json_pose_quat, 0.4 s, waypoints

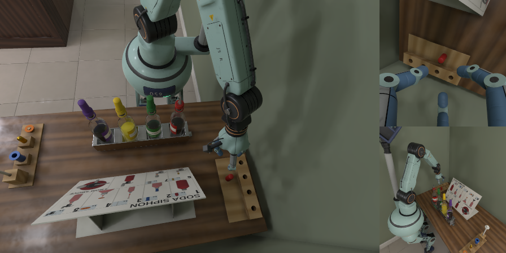R 438 217 190, 25 12 -96, -95 21 -22, 52, tips 0 -34 147, 29 17 147, -29 17 147. Base. Camera 613 -6 811, -43 15 -89, 12 99 10
{"arm": {"position": [0.438, 0.217, 0.190], "rotation": [0.137, -0.627, 0.766, -0.034], "gripper": 0.052, "thumb": [0.000, -0.034, 0.147], "index": [0.029, 0.017, 0.147], "middle": [-0.029, 0.017, 0.147]}, "base": [0.000, 0.000, 0.000]}

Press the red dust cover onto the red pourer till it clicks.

{"arm": {"position": [0.471, 0.250, 0.126], "rotation": [0.023, -0.640, 0.768, -0.004], "gripper": 0.053, "middle": [-0.030, 0.017, 0.147]}}
